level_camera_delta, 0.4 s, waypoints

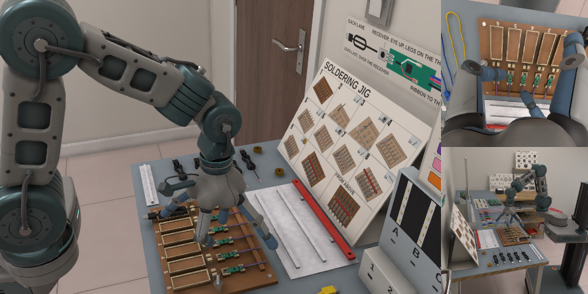R -17 573 591, -2 100 0, 39 0 92, 45, tips 0 -33 150, 116 0 145, 0 31 148, -116 0 145. Base. Camera 1459, -1 53 85, 100 2 0

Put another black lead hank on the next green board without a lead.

R500500500500500500615t500440508i478500513m500563509r522500513 B500500500
